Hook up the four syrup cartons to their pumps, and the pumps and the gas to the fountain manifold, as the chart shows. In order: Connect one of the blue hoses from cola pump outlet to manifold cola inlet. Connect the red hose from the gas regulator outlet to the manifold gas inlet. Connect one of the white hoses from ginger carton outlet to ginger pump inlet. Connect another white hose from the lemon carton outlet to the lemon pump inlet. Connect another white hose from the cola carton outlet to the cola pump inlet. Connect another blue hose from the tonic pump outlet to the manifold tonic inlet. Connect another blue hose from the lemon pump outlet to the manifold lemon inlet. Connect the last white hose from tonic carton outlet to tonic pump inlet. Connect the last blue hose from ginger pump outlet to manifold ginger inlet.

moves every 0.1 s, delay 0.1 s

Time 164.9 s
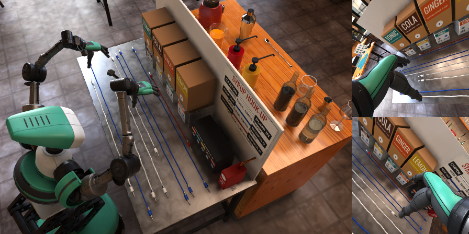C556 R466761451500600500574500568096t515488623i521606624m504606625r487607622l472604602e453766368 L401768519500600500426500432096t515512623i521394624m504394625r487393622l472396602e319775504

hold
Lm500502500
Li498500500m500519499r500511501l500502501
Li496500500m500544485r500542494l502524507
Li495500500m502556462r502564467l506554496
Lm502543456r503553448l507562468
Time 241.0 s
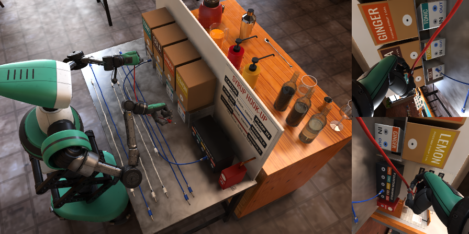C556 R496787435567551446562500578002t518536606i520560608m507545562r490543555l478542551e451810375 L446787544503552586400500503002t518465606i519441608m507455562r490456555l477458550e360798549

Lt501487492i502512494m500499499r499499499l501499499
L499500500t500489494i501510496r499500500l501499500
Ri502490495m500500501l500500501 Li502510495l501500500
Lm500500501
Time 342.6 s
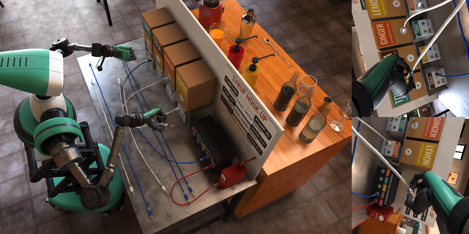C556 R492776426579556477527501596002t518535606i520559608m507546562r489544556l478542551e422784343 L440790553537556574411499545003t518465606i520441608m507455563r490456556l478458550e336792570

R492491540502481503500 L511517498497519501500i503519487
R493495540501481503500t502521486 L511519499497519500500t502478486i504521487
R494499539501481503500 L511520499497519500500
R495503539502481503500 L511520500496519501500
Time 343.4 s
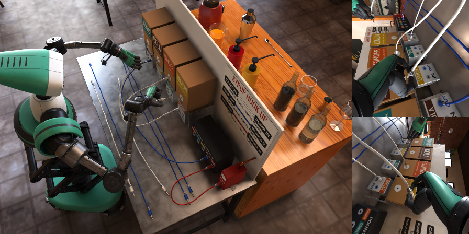C556 R487776463574563523472498596003t519534607i518559607m507546562r489544556l478542551e438794365 L451807551567563539448501586002t517465607i519441608m507455563r490456556l478458550e327790570

R498505523501489502500 L507511500498511500500
R499501507 Lt502481488i503517488
Rt501520487i504483488 Lt501485491i502514491m500500498r500500499
Rt500515490i503486491r500500499l500500499 Lt501489494i502510494m500500499
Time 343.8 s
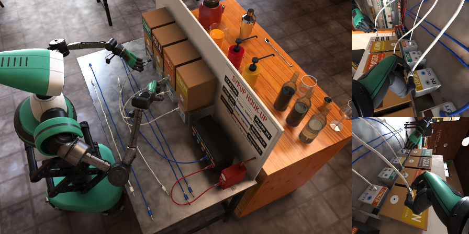C556 R487778472569565533460497592003t519534607i518559607m507546562r489544556l478542551e441796373 L454811550572564528460504592003t517465607i519441608m507455563r490456556l478458550e330793569

Rt500511493i502490494m500500499r500500498
Rt500509494i502492495r500500499 Li500510494
R501500500 L500500501
Rm500500501l501500501
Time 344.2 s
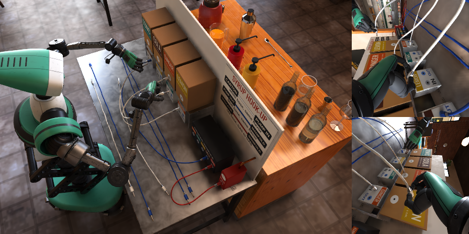C556 R486778471569564533460496592003t519534606i519559607m507546561r490543555l478542550e441796373 L454811550571564528460504592003t517465606i519441608m507455562r490457555l478458550e330793569

R500500500
hold
hold
hold
R506515504498499503500 L505515503498500505500
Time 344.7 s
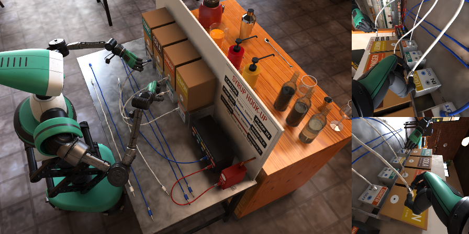C556 R487779471569564533460496592003t519534606i519559607m507546562r490544555l478542551e441796373 L454811550571564528460504592003t517465606i518441608m507455562r490457555l478458550e330793569

R513530507497498507500 L509530506497501509500
R516537509496497508500 L512537507496501510500
R516535509496497508500 L511535507496501509500t502487492i503512493m500500501r500500501l500500501
R515530509497498507500 L510529506497500507500t501488493i502511494
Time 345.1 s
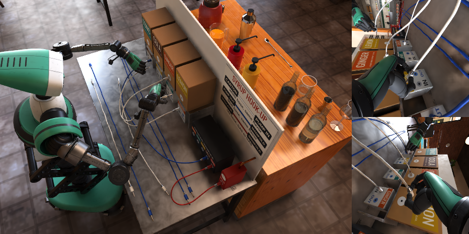C556 R491789474563571532458497591003t519534606i519559607m507546562r490544555l478542551e441799376 L457822552565572525461503592003t517465606i518441608m507455562r490457555l478458550e336798568

R514524508498499505500t500511495i501491495 L510523505498500506500i501510495
R513516507t500513493i501489493 L512516505t501489494
R512510505499500501500t500512494i501489494 L512509505t502487493i502512494
R508504503t501510495i502491496 L507504503500500500500i502511494
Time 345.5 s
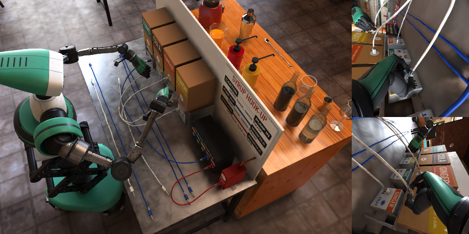C556 R497801478556577531456496590003t518534606i518559607m507546562r490544555l478542551e442801381 L462833555558578522461503592003t517465606i518441608m507455562r490457556l478458551e344802565

Ri502492496 Lt502489494i502510495
hold
Rt500509495
hold
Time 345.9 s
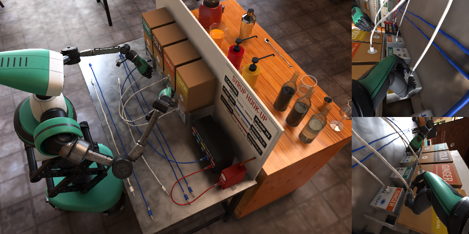C556 R499802479556577530456497590003t518534606i519559607m507546562r490544555l478542551e442801383 L464834555558578522461503592003t517466606i518441608m507455562r490457556l478458551e346803564

hold
R503500500 L503500502
R505500501 L506500503
R507499502 L507500503
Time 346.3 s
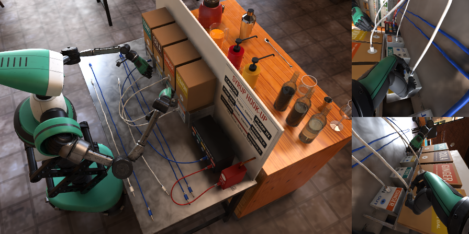C556 R500802478556577530456497590003t518534606i519559608m507546562r490544555l478542551e442800383 L464834556558578522461503592003t517466606i518441608m507455562r490457556l478458551e346803564

R508499503 L507500503
R507499503 L507500503
R506500503 L507499503
R504500503 L505499502
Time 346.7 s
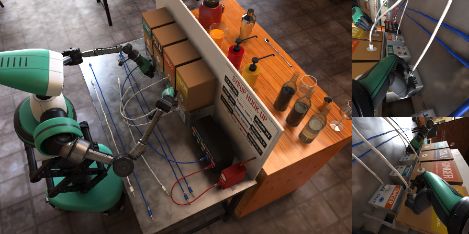C556 R503802479556577530456497590003t518534606i519559608m507546562r490544555l478542551e443800385 L467834557558578522461503592003t517466606i518441608m507455562r490457556l478458551e350803563

hold
Rt501510495i501490495
Rt501513493i501488493
Rt501515492i502486492
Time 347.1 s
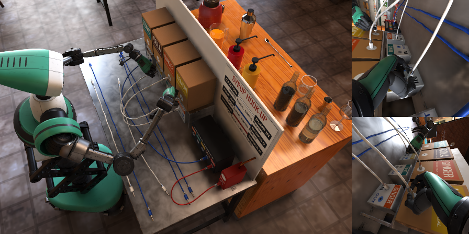C556 R504802480556577530456497590003t519534606i519559607m507546562r490544555l478542551e444799386 L469834558558578522461503592003t518466606i518441608m507455562r490457556l478458551e351804562

Rt501517490i503485490
Rt502519489i504483489
Rt501521487i503481487
Rt502521487
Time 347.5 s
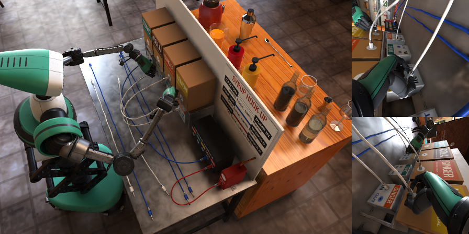C556 R504802480556577530456497590003t519534606i520559607m507546562r490544555l478542551e444799386 L469834558558578522461503592003t518466606i518441608m507455562r490457556l478458551e351804562

hold
R500500500501499499500 L500500500500500499500
R500500499503499494500 L499500501502501495500
R500500499504499491500 L498500501504501492500
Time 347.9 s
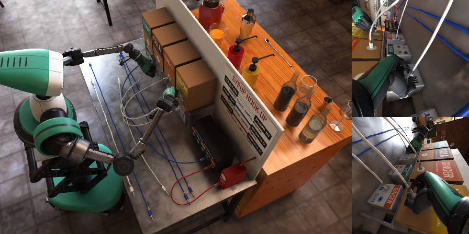C556 R504802480557577531456497590003t519534606i519559607m507546562r490544555l478542551e443800386 L469834558559578522461503592003t518466606i518441608m507455562r490457556l478458551e351804562

R500499499504499493500t501519488i503483489 L499499501503501494500
R501499500502499496500t501517490i503485491 L501499501
R503499501499499501500t500513493i502489493m500500499 L503499502499500502500
R506499502498500504500t499510494i502491495 L505499503498500504500
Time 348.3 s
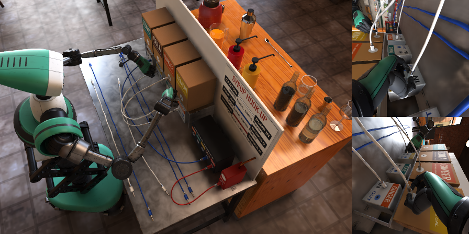C556 R504802480563569535454497589003t520534606i518559607m507546562r490544555l478542551e441802383 L469834558565572524463503593003t518466606i518441608m507455562r490457556l478458551e348805562

R509499503499500503500t499513493i502489494 L508499504t501488494i502511493
R510500505t500515491i502487492m500500501 L509501504t501486492i503513491
Rt500517491i503485491 L507501504t501484491i503515490
R504501502t501519489i504483489 Lt501482489i504517489
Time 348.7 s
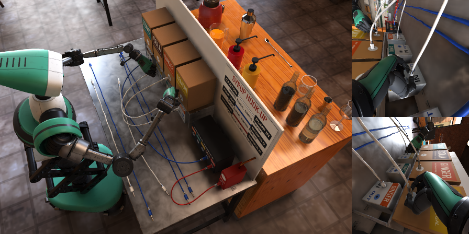C556 R506801481561572534454497589003t520534606i518559607m507546562r490544555l478542551e443800386 L470834559563575522463503593003t519466606i518441608m507455562r490457556l478458551e352804562

Rt500521487i504481488 Lt501480488i504519488
Lt501478486i503521486
Li505521486
R503501501t500515492i503486492 Lt501484491i503515491
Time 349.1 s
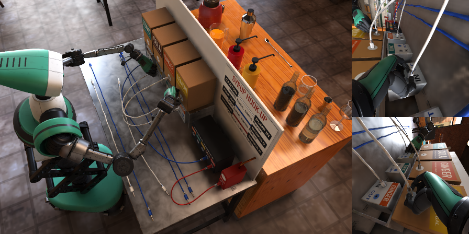C556 R507801481561572534454497589003t520534606i519559607m507546563r490544555l478542551e443800386 L471834559563575522463503593003t519465606i518441608m507455562r490457556l478458551e353804561

R502501501t500505498i501495498 L501501501t500495498i500505498
R501501500t500499500i500501500 L500501501t500501500i500499500
Rt500498500 Lt500502500
R500501500499500500500t500497501i500502500 Lt500503501i500498500
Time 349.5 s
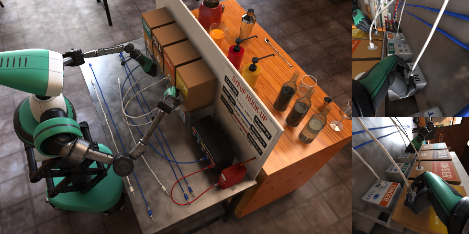C556 R507801481561572535454497589003t520534606i519559607m507546563r490544555l478542551e443801386 L471834559563575522463503593003t519465606i518440608m507455562r490457556l478458551e352804562

R499501500499500499500t500497501i500503500 L499501499502500499500t500504501i500498500
R497500499499501496500t499494501i499507500m500499502r500499502l500499501 L498501498504500498500t499506501i499493499m500501502r500501502l500501501
R494500498498501492500t498494499i499507500m500499505r500499504l500498504 L495501497507500496500t499506499i499492499m500502506r500502503l501502503e489497505
R492500497497502489500m500500506r500498507l501497504 L493500497510500494500i499495500m500502507r500502507l501502506
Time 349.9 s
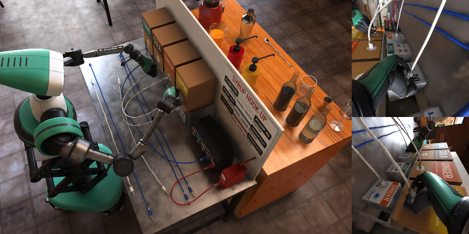C556 R506802481563570533454499589009t520530607i518563607m507545563r490543556l478542551e443801385 L471834559564573525463501593009t519470607i518437608m507455563r490457556l478458551e351805562

R491501498497502488500t498498500m500500506r500499504l501498505 L492500496512500493500t499502499m500501507r500501504l500500504
R491500498497502488500m499500506l501500503 L493501495512500492500t499501500m500500506l500500502
R492500497497502488500m499499505r500500502l500500503 L493501496512500492500r500500502l500500502
R493501497497501489500i500500501l500500503 L494501496511500493500
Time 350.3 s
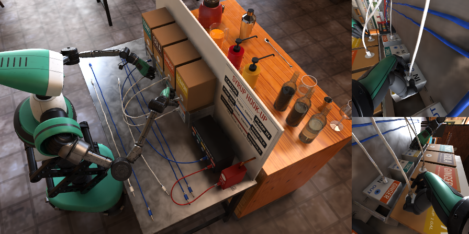C556 R503801480575560528458511590016t518525606i517568607m507545571r490542561l478539556e441802380 L468834558570561536462489592015t518474606i517432608m507457571r490459562l478460556e344804564

R495500499498501493500m500499502r500500502l500500502 L496500497m500500501
Rr500500502l501500502 L498500499502500499500r500500502l500500501
hold
Ll501500501
